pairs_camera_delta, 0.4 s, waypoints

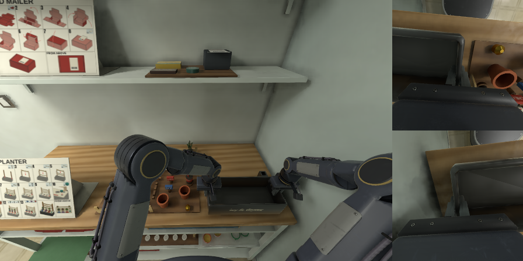R 411 322 674, 0 78 62, -100 1 -1, 8. L 59 325 672, 0 79 62, -100 1 -1, 8. Base. Camera 719, 0 -81 -59

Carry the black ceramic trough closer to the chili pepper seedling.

R: position x=+0 y=-4 z=-3 rotation rx=-0.4 ry=+0.1 rz=-0.2 grip=-8 | L: position x=+0 y=-4 z=-3 rotation rx=-0.2 ry=-0.1 rz=+0.0 grip=-8 | base forward=+0 left=+0 turn_left=+0.0
